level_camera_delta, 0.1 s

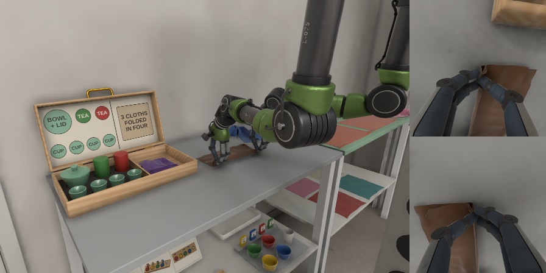R 228 412 1043, -1 100 2, 60 2 -80, 0, tips 0 -8 144, 12 3 146, -12 4 146. L 49 411 919, -1 100 2, -63 -2 78, 0, tips 0 8 145, 12 -5 147, -12 -3 147. Base. Camera 1290, 0 32 95, 100 1 0

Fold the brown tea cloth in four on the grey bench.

R497501505510500508500t500521489i500485492m500483491 L497501505510500508500t500476487i500518490m500520489 B500500500
